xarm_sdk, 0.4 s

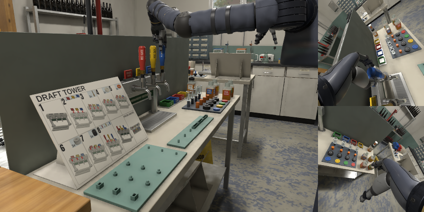R 420 -380 1225, 0 0 -100, 100 0 0, 96, tips 15 -12 123, 21 106 124, 4 106 125, -13 107 122, -28 104 102. L 700 192 1196, -3 1 -100, -61 79 2, 36, tips 15 -21 125, 24 -72 125, 7 -71 125, -10 -41 58, -22 -41 52. Base. Camera -282 1060 1233, 73 -63 -26, -65 -76 0
right.set_servo_cartesian([420.4, -379.8, 1225.5, -179.9, -0.1, 90.0])
right.set_gripper_position(850)
right.move_thumb(15.0, -12.0, 123.1)
right.move_index(21.1, 105.6, 124.2)
right.move_middle(4.0, 106.3, 125.3)
right.move_ring(-12.5, 106.7, 121.6)
right.move_little(-28.1, 104.4, 102.2)
left.set_servo_cartesian([700.2, 192.3, 1196.4, 178.7, -0.9, -142.6])
left.set_gripper_position(315)
left.move_thumb(15.4, -21.0, 124.5)
left.move_index(24.3, -71.7, 125.4)
left.move_middle(6.6, -71.3, 125.0)
left.move_ring(-9.9, -41.1, 57.6)
left.move_little(-21.9, -41.0, 52.3)
base.move(0.0, 0.0, 0.0)

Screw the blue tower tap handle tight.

right.set_servo_cartesian([419.8, -379.5, 1226.1, -180.0, 0.0, 90.0])
left.set_servo_cartesian([698.5, 192.4, 1195.8, 179.2, -1.0, -95.4])
left.set_gripper_position(336)
left.move_thumb(14.4, -20.5, 124.5)
left.move_index(24.3, -73.4, 125.3)
left.move_middle(6.6, -72.7, 125.0)
left.move_ring(-9.9, -40.1, 64.5)
left.move_little(-21.3, -38.9, 57.9)
base.move(0.0, 0.1, 0.0)
